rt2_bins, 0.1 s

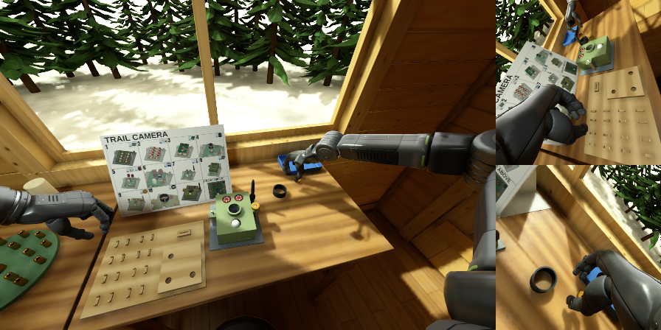R 549 -310 80, -1 0 -100, 95 31 -1, 38, tips 15 20 125, 24 74 126, 6 72 125, -10 40 66, -21 39 59. L 379 289 172, 0 1 -100, -51 86 0, 13, tips 15 -33 125, 24 -61 126, 7 -61 126, -10 -41 66, -22 -39 59. Base. Camera 96 -18 563, 74 -17 -65, -22 -98 1

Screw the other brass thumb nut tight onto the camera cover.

0 133 121 126 128 128 144 155 128 128 128 128 128 128 128 128 128 128 128 128 128 128 128 128 128 128 128 128 128 223 128 128 128 128 128 128 128 128 128 128 128 128 128 128 128 128 128 128
